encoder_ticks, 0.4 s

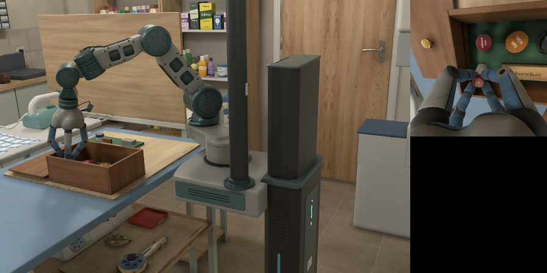R joints 34 -84 29 86 12 57 -95, 528 238 104, 17 3 -99, -70 71 -10, 21, tips 0 -20 157, 20 0 158, 0 20 159, -20 0 158. Torso joints 574. Base. Camera -558 1188 584, 48 -82 -31, -87 -49 -4
2430,1092,2374,3028,2185,2700,968,21,0,-20,157,20,0,158,0,20,159,-20,0,158,574,0,0,2048

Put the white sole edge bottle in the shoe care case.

2431,1093,2388,3034,2172,2686,978,7,0,-18,156,13,0,155,0,13,156,-12,0,155,574,0,0,2048
